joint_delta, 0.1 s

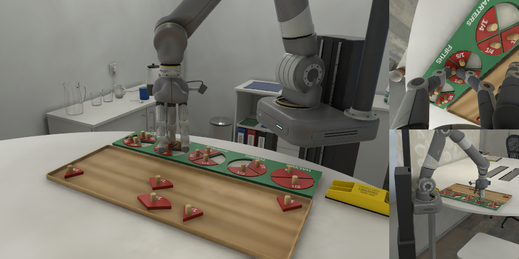R joints -6 13 -1 123 -10 50 -93, 487 42 43, 1 4 -100, 15 99 4, 10, tips 0 -18 175, 30 122 160, 0 15 178, -30 121 161. Torso joints 920. Base. Camera 666 904 393, -26 -90 -35, -96 27 1

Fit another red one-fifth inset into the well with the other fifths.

R500500500500500499500498t500501500i500501500m500499499r500500499 B500500500
